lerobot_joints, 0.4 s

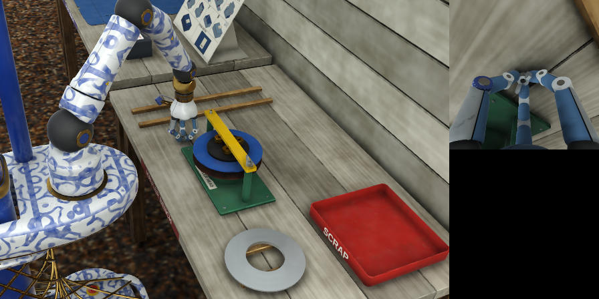R joints -29 38 1 109 -1 33 15, 445 219 15, 0 0 -100, 96 26 0, 13, tips 0 -17 147, 13 7 147, -11 6 146. Torso joints 496. Base. Camera -60 -1129 1063, 35 71 -61, 91 -40 6
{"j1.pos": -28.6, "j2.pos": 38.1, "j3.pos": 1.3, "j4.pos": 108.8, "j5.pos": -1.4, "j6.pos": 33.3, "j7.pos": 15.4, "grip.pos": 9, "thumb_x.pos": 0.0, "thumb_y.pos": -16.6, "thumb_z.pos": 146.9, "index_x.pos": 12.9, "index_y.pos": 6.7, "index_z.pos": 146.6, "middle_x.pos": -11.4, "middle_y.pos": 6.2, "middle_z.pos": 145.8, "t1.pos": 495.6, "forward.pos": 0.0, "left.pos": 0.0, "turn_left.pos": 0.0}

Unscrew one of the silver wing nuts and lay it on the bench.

{"j1.pos": -28.6, "j2.pos": 38.1, "j3.pos": 1.3, "j4.pos": 108.8, "j5.pos": -1.4, "j6.pos": 33.3, "j7.pos": 15.4, "grip.pos": 11, "thumb_x.pos": 0.0, "thumb_y.pos": -17.9, "thumb_z.pos": 147.0, "index_x.pos": 14.0, "index_y.pos": 7.3, "index_z.pos": 146.7, "middle_x.pos": -12.7, "middle_y.pos": 6.8, "middle_z.pos": 146.0, "t1.pos": 495.6, "forward.pos": -0.1, "left.pos": 0.1, "turn_left.pos": 0.0}
